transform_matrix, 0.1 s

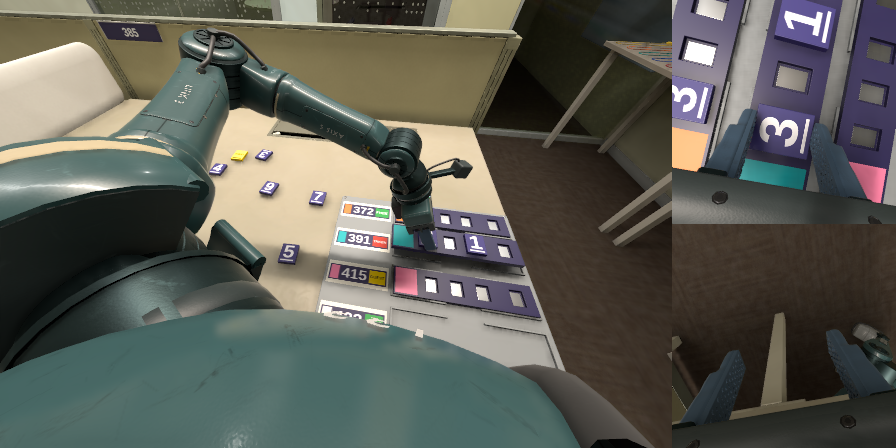R 551 -296 111, 0 -1 -100, -85 -53 0, 72. L 451 117 62, 25 -40 -88, -85 -53 0, 48. Base. Head 42 49. Camera 87 52 462, 48 44 -76, 67 -74 0
right matrix: 0.530 -0.848 0.004 0.551 -0.848 -0.530 -0.006 -0.296 0.007 -0.001 -1.000 0.111; gripper: 0.072
left matrix: 0.474 -0.845 0.247 0.451 -0.746 -0.535 -0.398 0.117 0.468 0.004 -0.884 0.062; gripper: 0.048
base: 0.000 0.000 0.000
head: 0.736 0.864

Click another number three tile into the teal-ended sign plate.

right matrix: 0.530 -0.848 0.005 0.551 -0.848 -0.530 -0.006 -0.296 0.008 -0.001 -1.000 0.110
left matrix: 0.471 -0.846 0.250 0.451 -0.743 -0.534 -0.403 0.118 0.475 0.004 -0.880 0.065; gripper: 0.038
head: 0.734 0.863
